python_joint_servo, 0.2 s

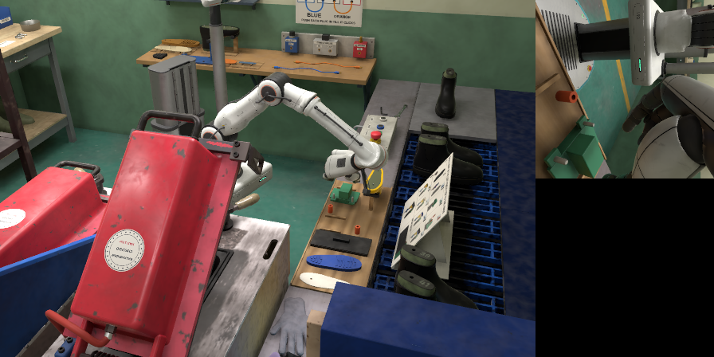R joints -7 41 79 -26 135 95, 523 187 845, -21 67 -72, -93 -36 -6, 45, tips 21 20 176, 21 112 178, 9 62 105, -14 57 93, -30 56 84. Torso joints 400. Base. Camera 1408 -1386 1947, -53 67 -52, 79 61 -3
arm.servo_j([-0.121, 0.723, 1.375, -0.451, 2.361, 1.664])
arm.gripper.move(0.045)
arm.move_thumb(0.021, 0.020, 0.176)
arm.move_index(0.021, 0.112, 0.178)
arm.move_middle(0.009, 0.062, 0.105)
arm.move_ring(-0.014, 0.057, 0.093)
arm.move_little(-0.030, 0.056, 0.084)
torso.move(0.400)
base.move(0.000, 0.000, 0.000)

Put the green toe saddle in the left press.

arm.servo_j([-0.141, 0.757, 1.376, -0.346, 2.318, 1.754])
arm.gripper.move(0.046)
arm.move_thumb(0.022, 0.020, 0.176)
arm.move_index(0.022, 0.112, 0.178)
